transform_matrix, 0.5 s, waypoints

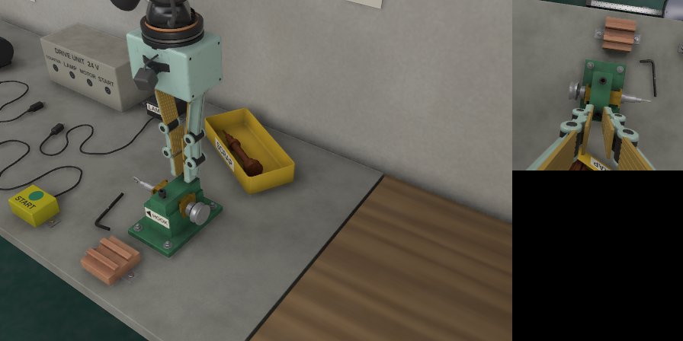R 625 552 920, 0 0 -100, -100 1 0, 17. Camera 1135 33 1482, -45 64 -62, 82 58 1
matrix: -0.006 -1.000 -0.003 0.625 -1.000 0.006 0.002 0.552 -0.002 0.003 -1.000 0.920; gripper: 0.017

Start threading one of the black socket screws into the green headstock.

matrix: -0.006 -1.000 -0.002 0.623 -1.000 0.006 0.003 0.552 -0.003 0.002 -1.000 0.921; gripper: 0.008
